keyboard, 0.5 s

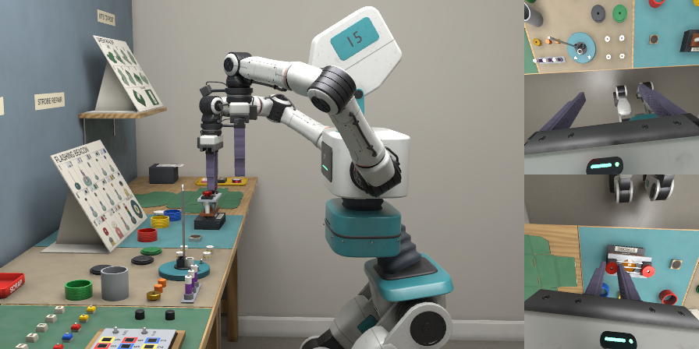R -161 354 2027, 0 100 0, -16 0 -99, 28. L -58 233 1604, 0 100 0, -5 0 100, 128. Base. Camera 476, 0 15 99, 100 0 0

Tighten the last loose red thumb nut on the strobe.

R> e63 x28
